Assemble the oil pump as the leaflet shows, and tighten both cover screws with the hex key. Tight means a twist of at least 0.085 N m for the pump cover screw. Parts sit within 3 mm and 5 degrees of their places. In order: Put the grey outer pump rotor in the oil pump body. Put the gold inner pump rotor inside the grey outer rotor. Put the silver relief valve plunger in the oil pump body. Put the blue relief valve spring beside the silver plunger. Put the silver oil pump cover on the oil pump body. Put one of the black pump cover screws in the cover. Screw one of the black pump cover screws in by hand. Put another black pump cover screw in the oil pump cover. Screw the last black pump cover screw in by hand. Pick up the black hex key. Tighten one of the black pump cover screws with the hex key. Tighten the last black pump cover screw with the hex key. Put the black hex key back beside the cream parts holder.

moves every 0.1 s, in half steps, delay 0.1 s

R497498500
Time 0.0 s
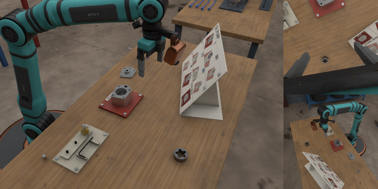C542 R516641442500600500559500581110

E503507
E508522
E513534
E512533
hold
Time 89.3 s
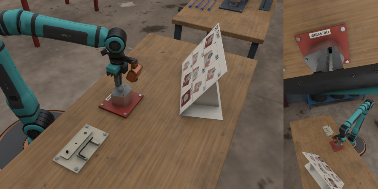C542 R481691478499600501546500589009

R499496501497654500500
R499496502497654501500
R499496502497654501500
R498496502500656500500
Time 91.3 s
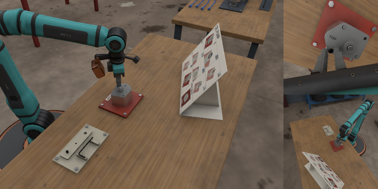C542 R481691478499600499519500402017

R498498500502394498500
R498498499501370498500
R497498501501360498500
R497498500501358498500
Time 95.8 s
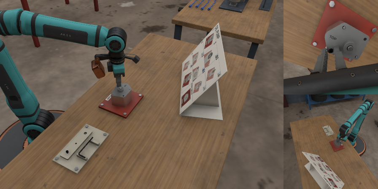C542 R481691478499600500521500402017

R485452476500478500500
R473454455500460500500
R463470433500442498500
R456482418501430498500
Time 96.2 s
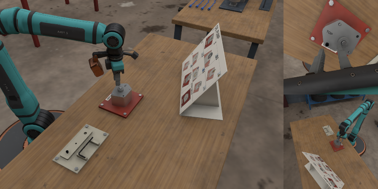C542 R479684474499600500533500406030

R452494410500424500500
R449500406500420500500
R448504404498418499500
R448504403498416499500
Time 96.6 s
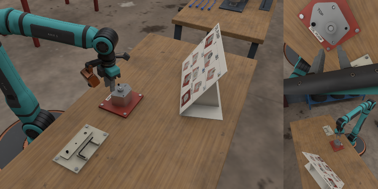C542 R472683460499600501568501426030

R448504403499416499500
R447504405497416500500
R449504404497418499500
R448504405497418499500
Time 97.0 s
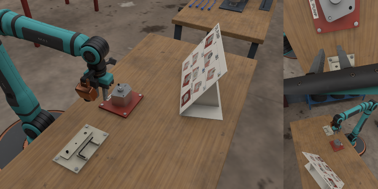C542 R465684447500600501591500458030

R447504404498418501500
R447504405498416500500
R448504403498416500500
R447504403500416500500
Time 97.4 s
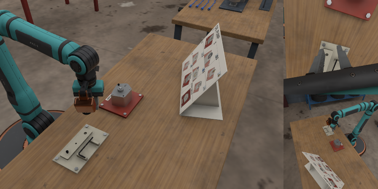C542 R456685430500600500600500507030

R448504402500418500500
R447504405500418500500
R448504404498418499500
R449506405498416499500
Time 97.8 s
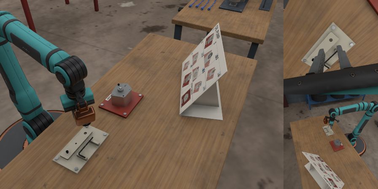C542 R448686415500600501587499550030

R449508405497418501500
R451512408497420500500
R456518417497428500500
R460526429500438500500
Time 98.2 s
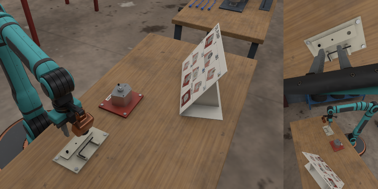C542 R441687401500600500557500582030

R472536451500458500500
R481538472500476500500
R493530488498490501500
R497516497498496501500
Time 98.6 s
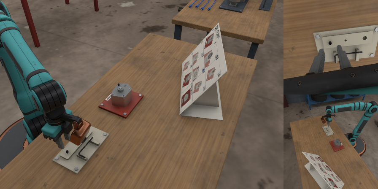C542 R437693393500600501537499593030

hold
hold
hold
R499512503
R499528503
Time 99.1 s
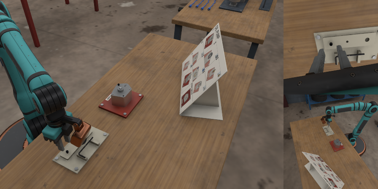C542 R437694392500600500536500593030

R499542503
R501548502
R499544503
R499538503
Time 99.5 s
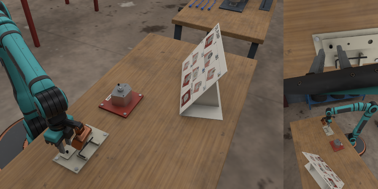C542 R437700393500600500536500593030

hold
R498512501
hold
hold
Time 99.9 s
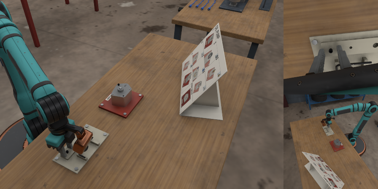C542 R437705393500600500536500593030

hold
hold
R499496503500500500470
hold
hold
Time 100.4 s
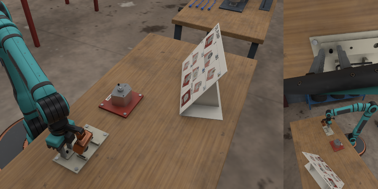C542 R437705393500600500536500593030

hold
hold
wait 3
R500480500
R501462504500498500500
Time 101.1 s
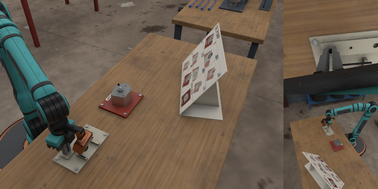C542 R437705393500600500536500593009

R513446518500484500500
R527442537500466500500
R542448557500448500500
R551456570500436500500
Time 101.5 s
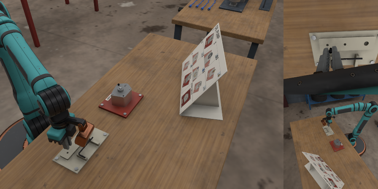C542 R439697396500600500526500596009

R557466579502428500500
R562470582502424498500
R564474585502422498500
R563476586502422498500
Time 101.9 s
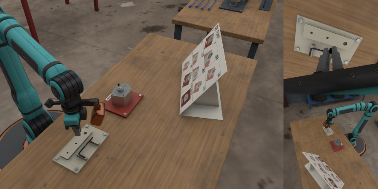C542 R448692407499600500488500599009

R563478586502420500500
R563478584502420501500
R563478585502420501500
R563476586501422498500
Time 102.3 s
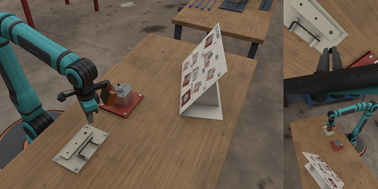C542 R458689420499600500448500586009

R562476586501422498500
R564476586501422498500
R565476585501420499500
R565476584502420499500
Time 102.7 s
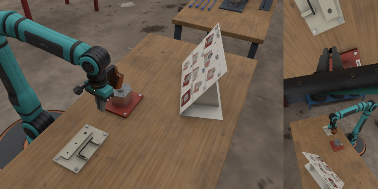C542 R468685433499600499418500557009

R564478585502422499500
R562480584502422499500
R560482583502424499500
R557488577502428500500
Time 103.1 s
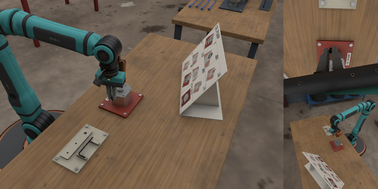C542 R478682446500600499402500518009

R551500568502436500500
R544516557502448500500
R528528538500464500500
R513534522
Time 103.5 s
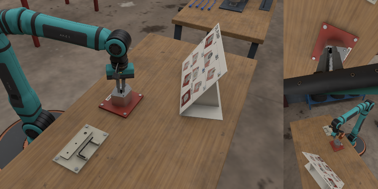C542 R486682457500600500401500484009

R502526509
R499516504
hold
hold
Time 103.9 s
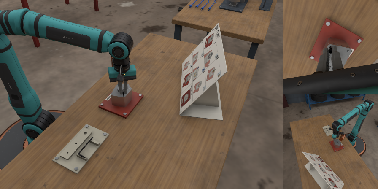C542 R487687458500600499402500478009

R498498500
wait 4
R498498500
hold
hold
R498502500
R498506500
R496510499
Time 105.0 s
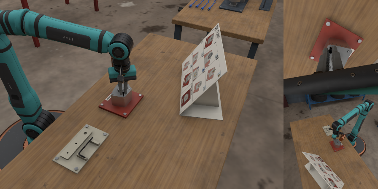C542 R488687458500600499402500478009

R498512500
R498512500
R498512500
R498510500
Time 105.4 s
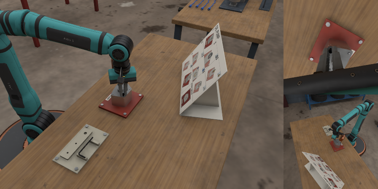C542 R488689458500600499402500478009

hold
hold
hold
R498502500500544500500
R498502500500590500500
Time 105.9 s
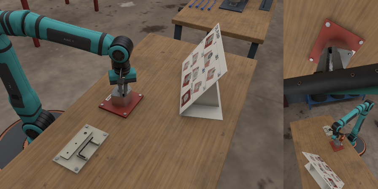C542 R487690458500600500402500478009

R498502500500630500500
R498502500500646500500
R498502500498650500500
R498502501498652501500
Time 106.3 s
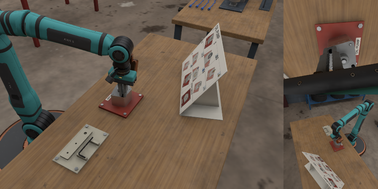C542 R487690458499600500409499541009

R500502500497652499500
R499500499499652499500
R498500499498652499500
R498500499498652499500
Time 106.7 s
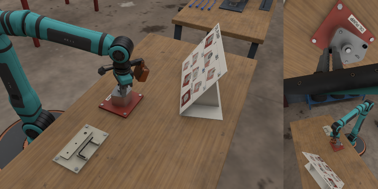C542 R487690458499600500458499591009

R500500498498652500500
R500500498496652500500
R500500498496652501500
R499500498496652500500
